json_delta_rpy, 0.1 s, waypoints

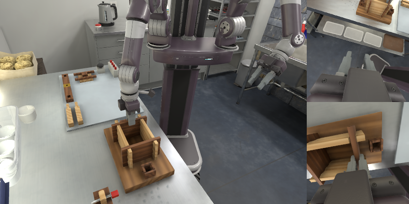R 458 -326 122, 1 0 -100, -93 -37 -1, 11. L 396 206 273, 31 -59 -75, -89 -46 0, 36. Base. Camera 1088 -285 673, -81 7 -58, 5 100 4

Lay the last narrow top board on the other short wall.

{"right": {"position": {"x": 0.1, "y": 0.6, "z": -1.9}, "rotation": {"roll": -0.1, "pitch": 0.1, "yaw": -0.6}, "grip": 0.27}, "left": {"position": {"x": 0.1, "y": -0.9, "z": 0.2}, "rotation": {"roll": 0.4, "pitch": 0.5, "yaw": -0.4}}}
